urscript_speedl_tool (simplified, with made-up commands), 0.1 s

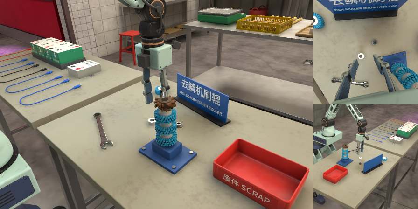R -22 368 681, 0 100 0, 72 0 -70, 57. Base. Camera 468, -3 49 87, 100 6 0

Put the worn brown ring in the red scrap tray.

speedl(in_tool([0.007, 0.145, -0.190, 0.00, 0.00, 0.00]), a=5)
rq_move(118)
set_base([0.000, 0.000, 0.00])
